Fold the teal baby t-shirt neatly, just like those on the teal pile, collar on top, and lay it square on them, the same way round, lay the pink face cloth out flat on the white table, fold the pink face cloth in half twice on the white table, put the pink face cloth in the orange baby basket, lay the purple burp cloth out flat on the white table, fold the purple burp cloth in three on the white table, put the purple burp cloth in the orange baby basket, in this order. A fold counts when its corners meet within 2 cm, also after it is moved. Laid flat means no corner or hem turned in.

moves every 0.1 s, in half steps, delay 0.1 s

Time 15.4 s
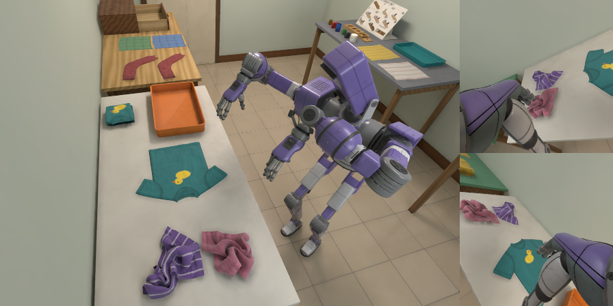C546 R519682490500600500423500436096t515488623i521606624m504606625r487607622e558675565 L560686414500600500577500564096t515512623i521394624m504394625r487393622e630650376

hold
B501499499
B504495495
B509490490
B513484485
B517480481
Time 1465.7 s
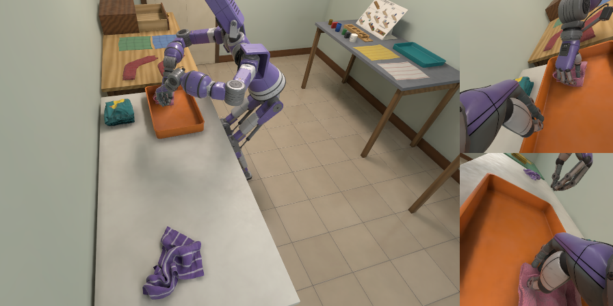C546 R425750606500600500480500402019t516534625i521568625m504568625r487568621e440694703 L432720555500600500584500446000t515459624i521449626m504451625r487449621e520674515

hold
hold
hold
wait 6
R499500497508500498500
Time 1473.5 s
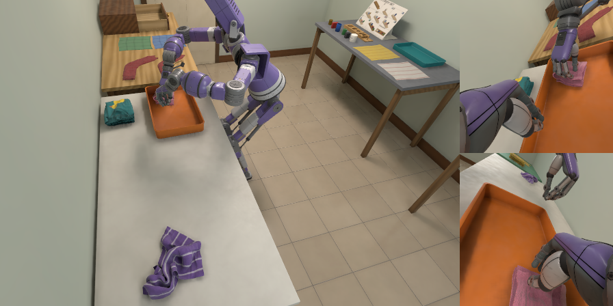C546 R424741607500600499479499402020t515533625i521568625m504568625r487568621e440689704 L432720555500600500584500446000t515459624i521449626m504451625r487449621e520674515

Rt497476500
Rt497480499
hold
hold
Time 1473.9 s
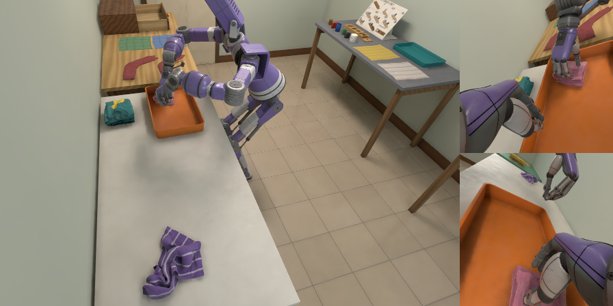C546 R424741607500600499479499402046t512507625i521568625m504568625r487568621e440689704 L432720555500600500584500446000t515459624i521449626m504451625r487449621e520674515

hold
hold
R502502501506496499500
R504502501514494497500
R507504500524488496500
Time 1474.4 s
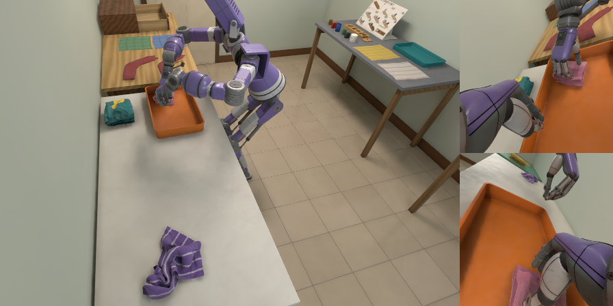C546 R424741607500600500480500402049t512504624i521568625m504568625r487568621e439689704 L432720555500600500584500446000t515459624i521449626m504451625r487449621e520674515

R510506499529484495500
R512508500534482496500
R512506500533484497500
R509504501527488499500
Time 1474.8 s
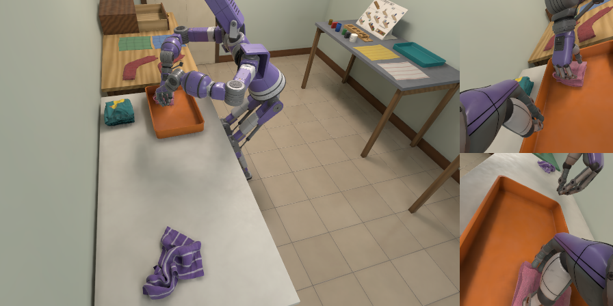C546 R426742608502598520490520403049t512504624i521568625m504568625r487568621e437685695 L432720555500600500584500446000t515459624i521449626m504451625r487449621e520674515

R506504502520492499500
R503502502510494499500
R503500499
R500500500500500500500
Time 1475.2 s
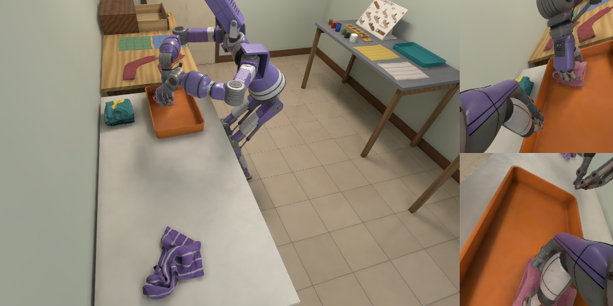C546 R428743608501594534498534406049t512504624i521568625m504568625r487568621e436683687 L432720555500600500584500446000t515459624i521449626m504451625r487449621e520674515

hold
hold
R500504500
R500508500
R500514500
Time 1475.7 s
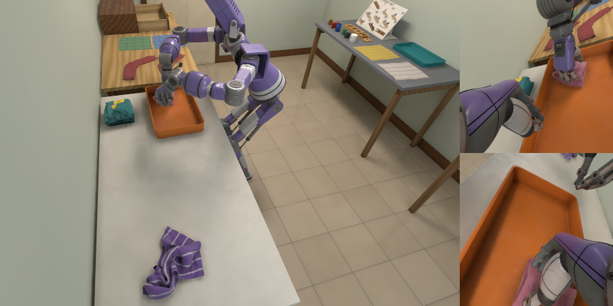C546 R428743608501594534498534406049t512504624i521568625m504568625r487568621e436683687 L432720555500600500584500446000t515459624i521449626m504451625r487449621e520674515

R499518497
R501520498
R501520498500502500500
R500516500
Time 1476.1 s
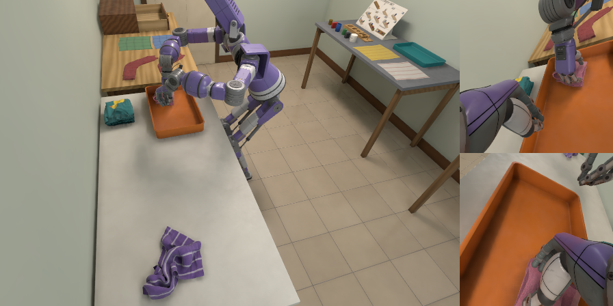C546 R428746608501594534498535406049t512504624i521568625m504568625r487568621e436685687 L432720555500600500584500446000t515459624i521449626m504451625r487449621e520674515

R500512500
hold
R500504500
hold
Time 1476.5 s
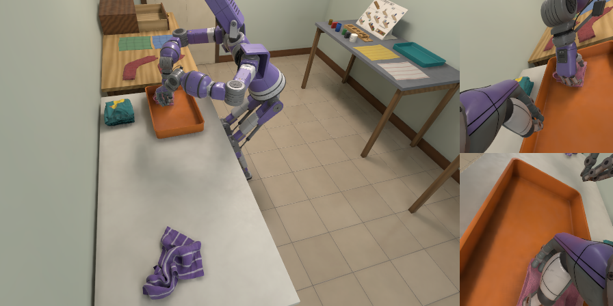C546 R428749608501594534497534406048t512504624i521567625m504567625r487568621e436687687 L432720555500600500584500446000t515459624i521449626m504451625r487449621e520674515

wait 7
R499496502498500499500e499492504
R499490502496502499500
R499484502494502501500
R499480502493504500500
R499476502490504501500
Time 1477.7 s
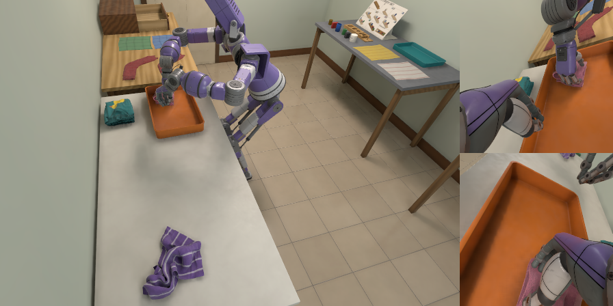C546 R428747608501595532496532405049t512504624i521567625m504567625r487568621e436685688 L432720555500600500584500446000t515459624i521449626m504451625r487449621e520674515

R499474502488506500500
R497476501490506501500
R497478501490504501500
R499484502493502500500
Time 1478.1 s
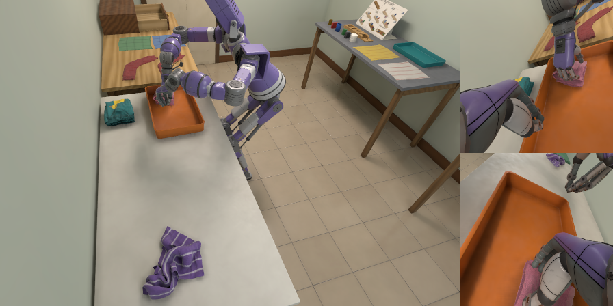C546 R427742608502597525492525403049t512504624i521568625m504568625r487568621e437684693 L432720555500600500584500446000t515459624i521449626m504451625r487449621e520674515

R499488502496502499500
R500494500
hold
hold
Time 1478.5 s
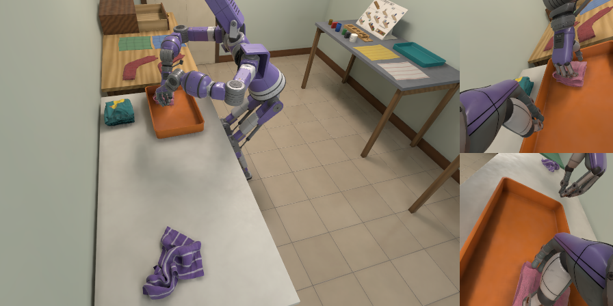C546 R427739608502598521491521403049t512504624i521568625m504568625r487568621e437684695 L432720555500600500584500446000t515459624i521449626m504451625r487449621e520674515

hold
hold
Rt503519500
hold
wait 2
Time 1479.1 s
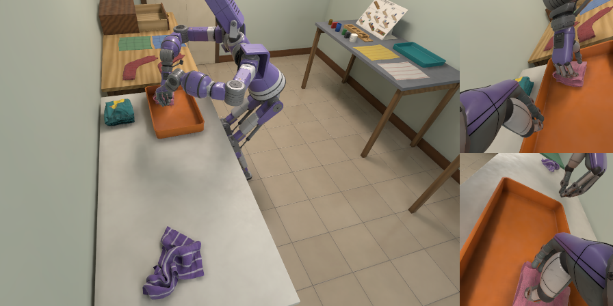C546 R427739608502598521491521403033t514519625i521568625m504568625r487568621e437684695 L432720555500600500584500446000t515459624i521449626m504451625r487449621e520674515

hold
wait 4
R499504497500502500500
R497510493502504501500
R495516490504504501500
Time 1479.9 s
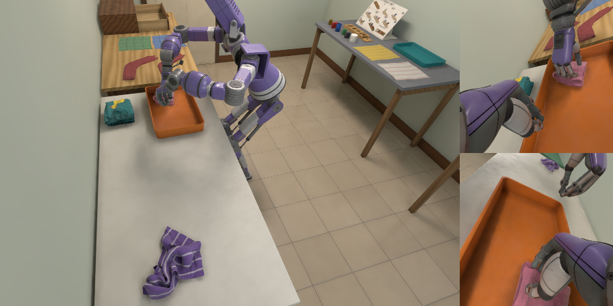C546 R427740608502598521490521403030t515522624i521568625m504568625r487568621e437684695 L432720555500600500584500446000t515459624i521449626m504451625r487449621e520674515

R493520486506506499500
R491524485506506499500
R493522486506506499500
R493518488504506501500
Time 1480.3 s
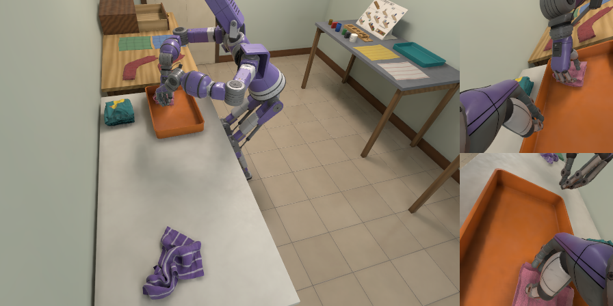C546 R425744605504597525486525404030t515522624i521568625m504568625r487568621e436685690 L432720555500600500584500446000t515459624i521449626m504451625r487449621e520674515

R495512492504504501500
R498508496
hold
R500500500
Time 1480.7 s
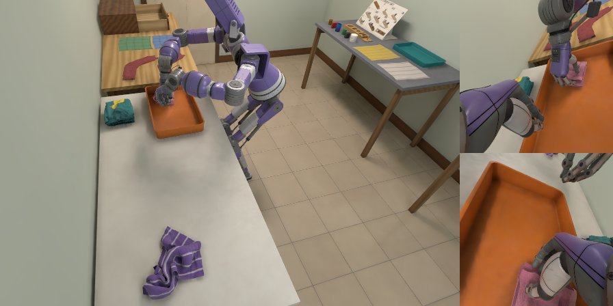C546 R425746604505596527484528405030t515522624i521568625m504568625r487568621e436686687 L432720555500600500584500446000t515459624i521449626m504451625r487449621e520674515

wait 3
R499506502497500501500
R499512502494500501500
R498514503
R498514503497500501500e500500507
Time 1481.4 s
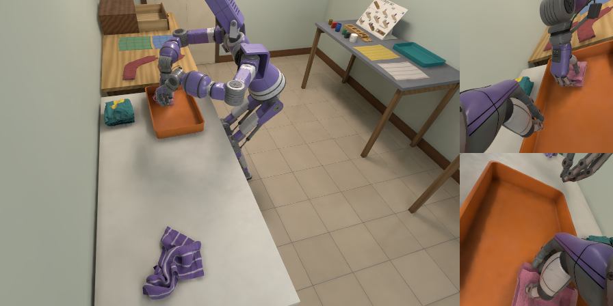C546 R425748604504597525484526405030t515522624i521568625m504568625r487568621e436687688 L432720555500600500584500446000t515459624i521449626m504451625r487449621e520674515

R499510502497500501500
hold
hold
hold
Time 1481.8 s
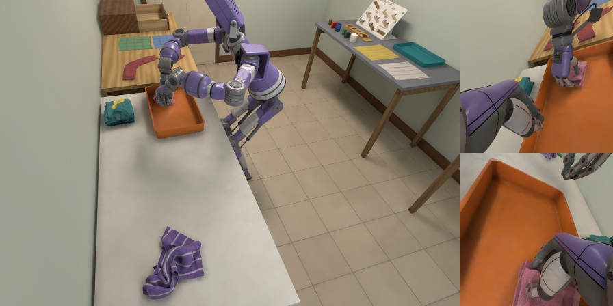C546 R424749604504597524484524404030t515522624i521568625m504568625r487568621e436687689 L432720555500600500584500446000t515459624i521449626m504451625r487449621e520674515

R502500501494500501500
R502500504489500502500
R501502506482500502500
R501504506476500504500
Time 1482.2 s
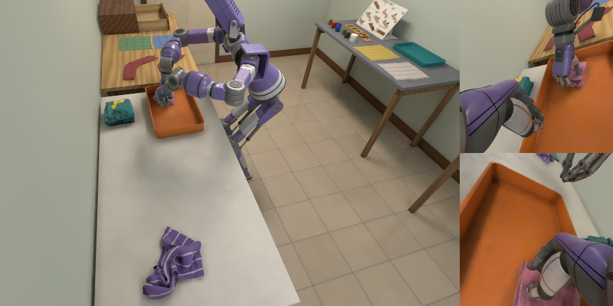C546 R424749604503598518484518403030t515522624i521568625m504568625r487568621e437688691 L432720555500600500584500446000t515459624i521449626m504451625r487449621e520674515

R503506507473500504500
R500506507473500504500
R501506506477500502500
R501506503484500502500
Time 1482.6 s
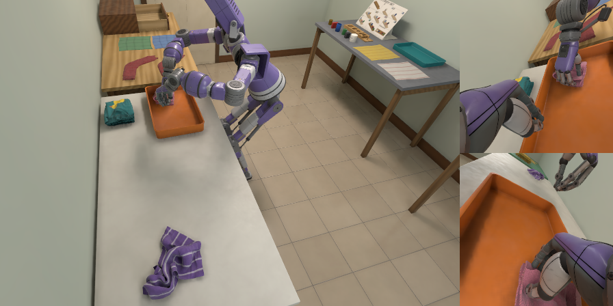C546 R425750605500600500483500401031t514522624i521568625m504568625r487568621e439692701 L432720555500600500584500446000t515459624i521449626m504451625r487449621e520674515

hold
R500506500497500501500
hold
hold
hold
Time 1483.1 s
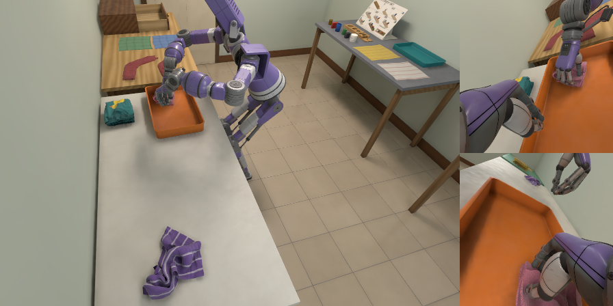C546 R425750605499600495483495402031t514521624i521568625m504568625r487568621e441694704 L432720555500600500584500446000t515459624i521449626m504451625r487449621e520674515

R500506500t502515500
hold
Rt502516500
Rt502514499
hold
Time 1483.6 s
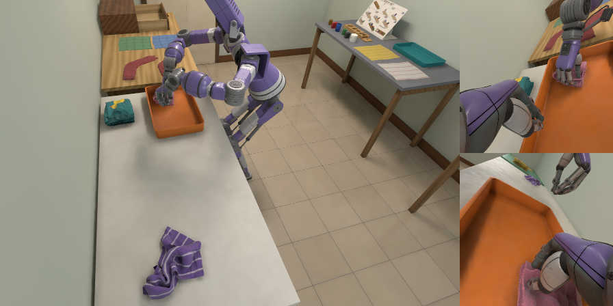C546 R425750605499600495483495402021t515532626i521568625m504568625r487568621e441694704 L432720555500600500584500446000t515459624i521449626m504451625r487449621e520674515

hold
Rt501506498
hold
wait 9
R499496497
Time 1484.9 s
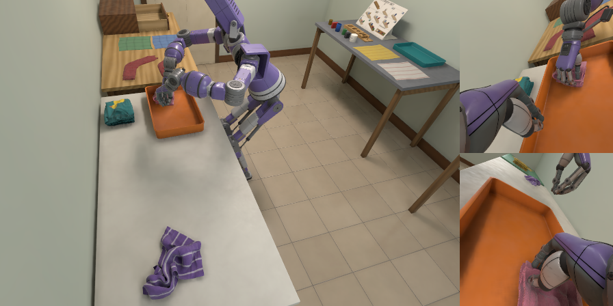C546 R425750605499600495483495402016t516537625i521568625m504568625r487568621e441694704 L432720555500600500584500446000t515459624i521449626m504451625r487449621e520674515

R499490497501500498500
R499484497
R500478500503500499500
R500474500506500499500
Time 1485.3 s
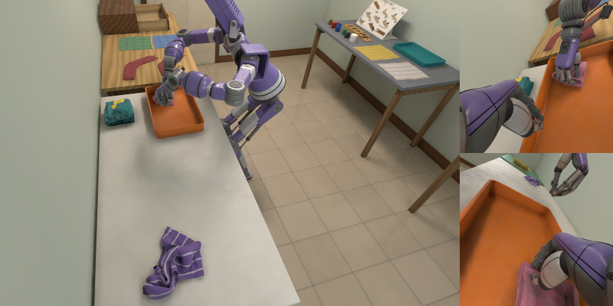C546 R425748605500600495483495401013t517540624i521568625m504568625r487568621e440693704 L432720555500600500584500446000t515459624i521449626m504451625r487449621e520674515

R497472501
R494472501504500498500
R493476503503500499500
R497486501
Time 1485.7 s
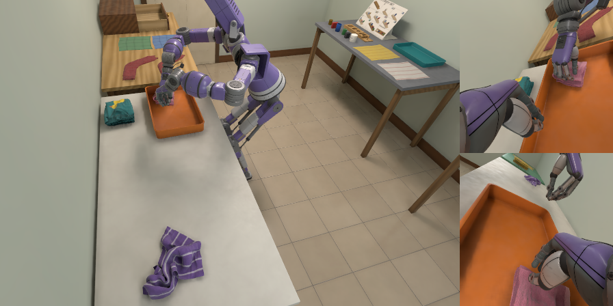C546 R424742605501600499483499401012t517541624i521568625m504568625r487568621e440690703 L432720555500600500584500446000t515459624i521449626m504451625r487449621e520674515

R500496500
hold
R500500500t499495501i500496500m500496500r500496500
R499494502t498484501i500501500m500501500r500501500 L499498502500498500500t501500500i500499500m500496500r500496501
R495484504500502500500t498479501i500507500m500508500r500508500 L496496502500494500500t500511501i500488501m500485502r500491500
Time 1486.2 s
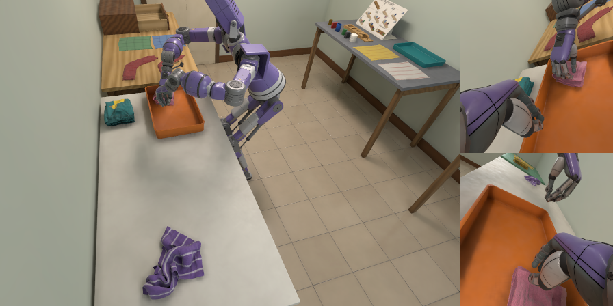C546 R424741605500600499483499401012t517540624i521567626m504567625r487568621e439689703 L432720555500600500584500446000t515459624i521449626m504451625r487449621e520674515

R491472506500506500500t499482500i500510500m500510500r500510500 L494494506500488500500t500522501i500480500m500476500r500481501
R487460508502508501500 L491492506500484500500t500522501i500478500m500481500r500478500
R483452511502508501500m500503500 L489490510500480500500i500485499m500487499r501484500
R480448513500510500500 L488490511500476500500
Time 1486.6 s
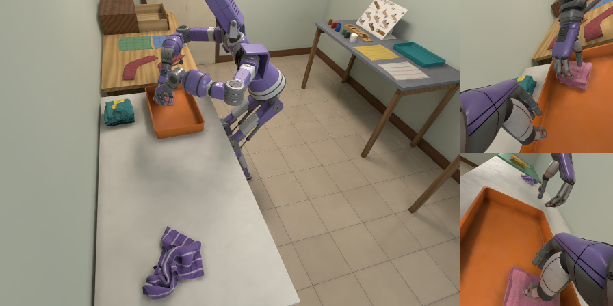C546 R422736607500600499480499402041t515519625i521575626m504575625r487576621e439687704 L431719556500600500588500453031t515477625i521431626m504430626r487431622e519673515

R476448515501512498500 L489490514500474500500
R476454515501512498500 L490492515499474502500r500499500
R474462514502514501500 L490492515499474502500
R474472514500514500500 L493494515500474500500
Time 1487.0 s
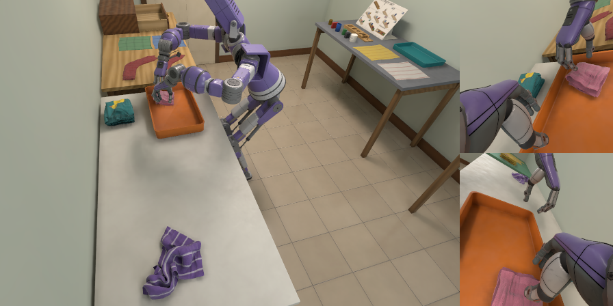C546 R418725610500600500473500404043t515518625i521576626m504576625r487576621e439682706 L428717559500600500595500469044t515483625i521424625m504424625r488424622e517672516

R473476516500514500500 L494496517500474500500
R472480518500514500500e502482508 L494498520500474500500
R470482516500516500500 L495496518500476500500
R470482516500516500500 L495496518500476500500e480488509
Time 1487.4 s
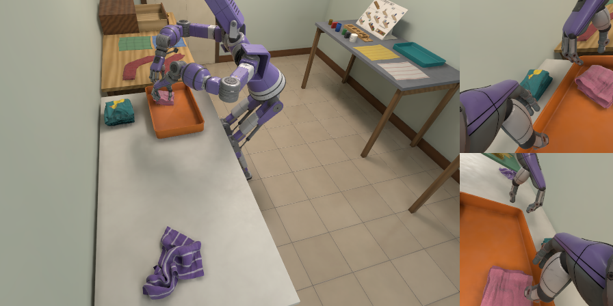C546 R412720613500600500463500407043t515518625i521576626m504576625r487576621e439679707 L427716562500600500599500487044t515483625i521424625m504424625r488423622e514671517

R470484516500516500500 L494498520500474500500e476486511
R467486517502518501500 L493498522500474500500
R467490517502518501500 L493498522500474500500
R467490517500518500500 L493498522500474500500
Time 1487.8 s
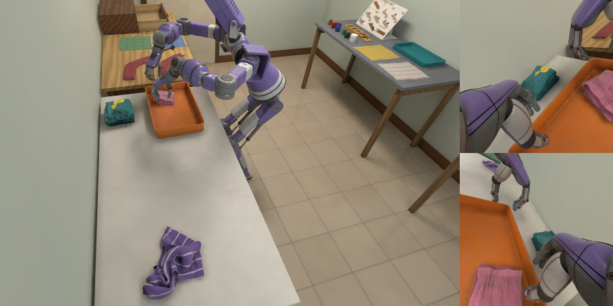C546 R406717616500600500452500412043t515518625i521576626m504576625r487576621e440677708 L426715566500600500600500506044t515483625i521424625m504424625r488423622e509669519

R467494517500516500500 L494500520500476500500
R470496516500516500500 L495498518500480500500
R476498511500512500500 L496498514499484502500
R483498508499510502500 L498500511500488500500
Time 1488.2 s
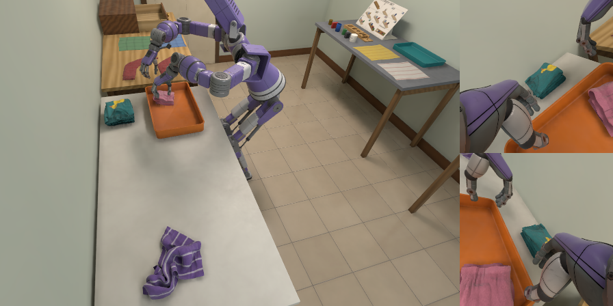C546 R399715620501600500441501419043t515518625i521576626m504576625r487576621e440676709 L425715570500600500597500523044t515483625i521424625m504424625r488423622e503668522

L498502506
R496500502
hold
R500500500
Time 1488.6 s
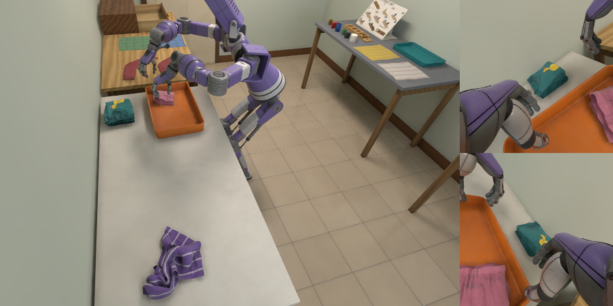C546 R396715621500600500438500422043t515518625i521576626m504576625r487576621e440676709 L424715572500600500596500528044t515483625i521424625m504424625r488423622e501667524

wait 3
B500501500
B500502500
L500500500 B500504500
B500506500
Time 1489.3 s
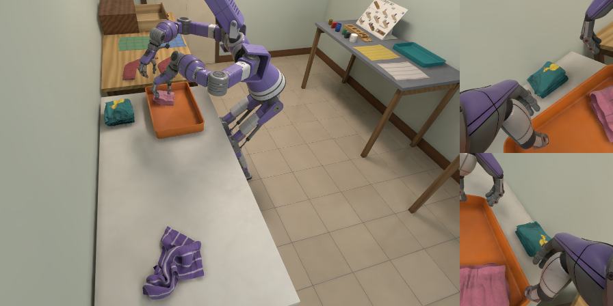C546 R397715621500600500438500422043t515518625i521576626m504576625r487576621e440676709 L424715571500600500596500528044t515483625i521424625m504424625r488423622e501667523

B500508500
B500509500
B500510500
B500512500
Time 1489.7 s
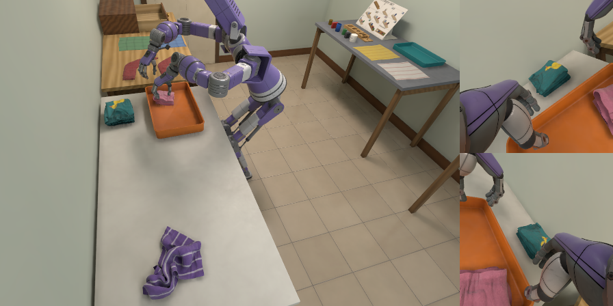C546 R398715617500600500438500422043t515518625i521576626m504576625r487576621e441676706 L425715568500600500596500528044t515483625i521424625m504424625r488423622e502667521

B500514500
B500515500
B500516499
B500518499
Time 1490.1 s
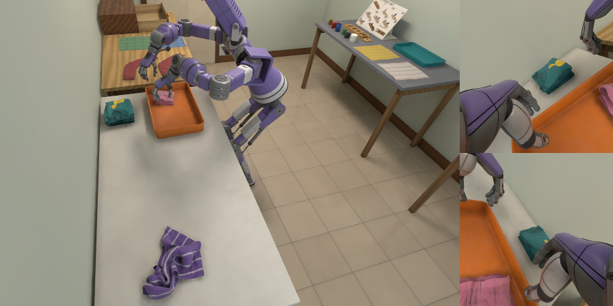C546 R399715612500600500438500422043t515518625i521576626m504576625r487576621e443676701 L427715563500600500596500528044t515483625i521424625m504424625r488423622e503667515

B500519500
B500521500
B500522500
B500523500
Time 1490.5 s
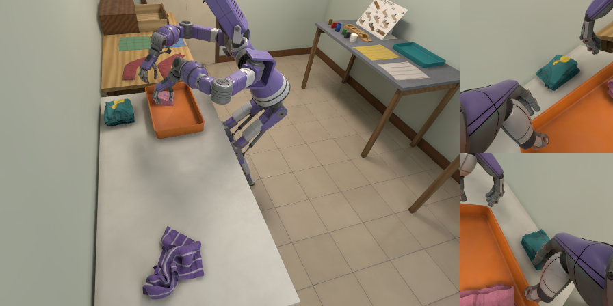C546 R402715604500600500438500422043t515518625i521576626m504576625r487576621e445676693 L429715555500600500596500528044t515483625i521424625m504424625r488423622e505667508

B500525500
B500527499
B501528499
B501529500
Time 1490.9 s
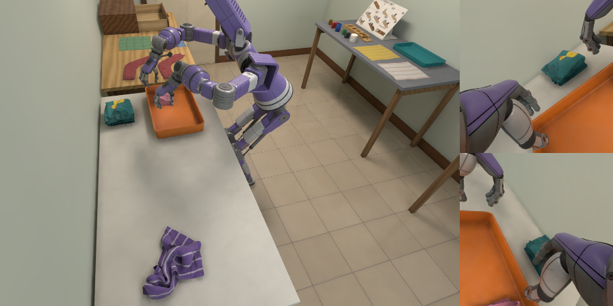C546 R405715594500600500438500422043t515518625i521576626m504576625r487576621e448676683 L432715545500600500596500528044t515483625i521424625m504424625r488423622e508667498

B500530500
B500531500
B500531499
B500533499
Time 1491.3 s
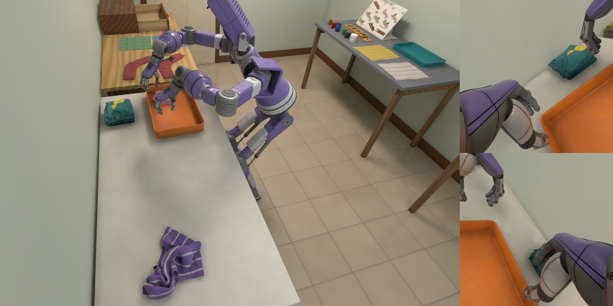C546 R408715582500600500438500422043t515518625i521576626m504576625r487576621e451676672 L436715533500600500596500528044t515483625i521424625m504424625r488423622e511667486

B500534499
B500535500
B500536500
B500537500
